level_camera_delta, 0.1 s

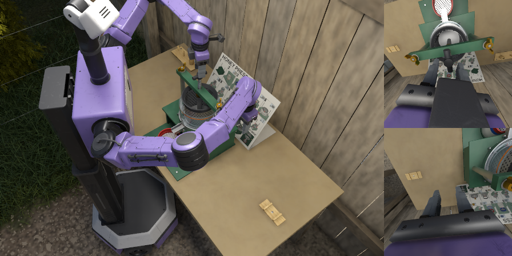R 179 1033 768, 0 100 0, -60 0 80, 38. L 21 941 985, 1 100 0, -24 0 97, 44. Base. Camera 1394, -1 80 59, 100 1 0

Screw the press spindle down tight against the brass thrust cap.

R500500500500500500500 L515469465500500500500 B500500500
